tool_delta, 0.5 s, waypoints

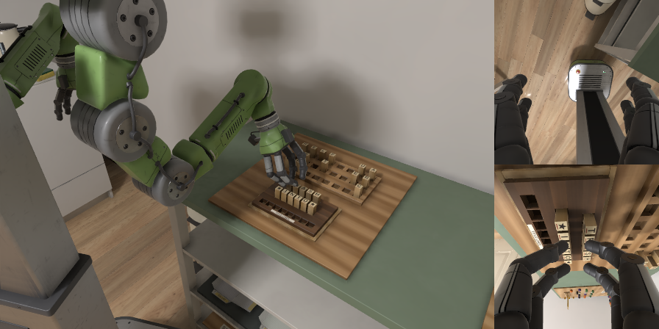R 109 574 735, 40 88 -27, 63 -4 78, 21, tips 19 -18 147, 18 19 146, -18 17 147, -18 -17 147. L -462 472 902, 0 100 0, 97 0 -24, 126, tips 18 74 147, 18 -74 147, -18 -74 147, -18 74 147. Base. Camera 665, -1 58 81, 100 2 0

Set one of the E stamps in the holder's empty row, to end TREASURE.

R410651557504500498499t500499500i500500500m500501500r500499500 L501501500 B500500500
